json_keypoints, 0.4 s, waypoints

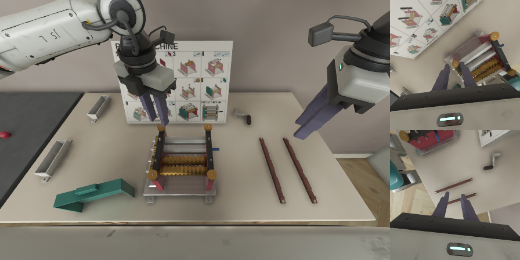R 360 -270 218, 0 -1 -100, 88 -48 0, 37. L 425 110 176, 1 0 -100, -47 -88 0, 35. Base. Head 0 53. Camera 144 0 493, 60 0 -80, 0 -100 0
{"right": {"points": [359.6, -268.9, 337.5, 334.8, -256.0, 217.4, 384.9, -283.1, 217.6]}, "left": {"points": [424.0, 110.1, 296.0, 412.0, 85.6, 176.0, 437.6, 134.0, 176.0]}, "base": [0.0, 0.0, 0.000], "head": [0.000, 0.927]}

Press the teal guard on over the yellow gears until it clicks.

{"right": {"points": [359.6, -269.0, 337.6, 334.8, -256.1, 217.5, 384.9, -283.1, 217.7]}, "left": {"points": [423.9, 109.6, 320.7, 411.9, 85.3, 200.6, 437.4, 133.8, 200.7]}, "base": [-0.1, 0.0, 0.000], "head": [-0.002, 0.926]}
